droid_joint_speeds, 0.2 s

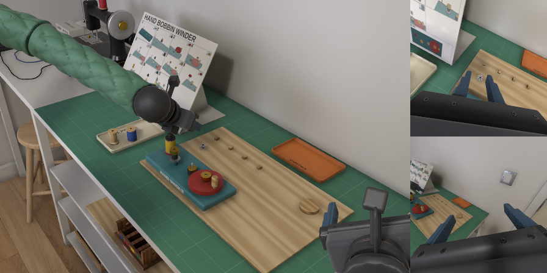R joints 13 56 20 138 -114 60 -10, 627 -397 299, 89 42 -17, 45 -79 43, 110. L joints 113 45 -119 121 -134 73 100, 807 193 104, 74 16 -65, 21 -98 0, 34. Torso joints 500. Camera 129 -547 716, 59 60 -54, 71 -70 1

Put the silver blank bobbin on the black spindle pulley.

[0.00, 0.00, 0.00, 0.00, 0.00, 0.00, 0.01, 0.00, -0.17, -0.30, 0.08, -0.34, 0.21, 0.44, 0.42, 0.69, 0.000]
